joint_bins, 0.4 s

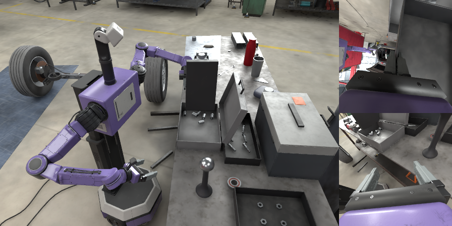R joints 128 115 41 128 -38 -60 127, 398 -258 984, 36 82 -44, 92 -40 -1, 94. L joints 74 120 98 118 135 80 68, 355 379 1066, 33 -82 -46, 93 37 -1, 8. Torso joints 763. Camera 829 -882 1933, -34 70 -63, 91 41 -3

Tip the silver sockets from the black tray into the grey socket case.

128 128 127 128 128 128 127 255 116 161 149 118 103 138 148 0 129
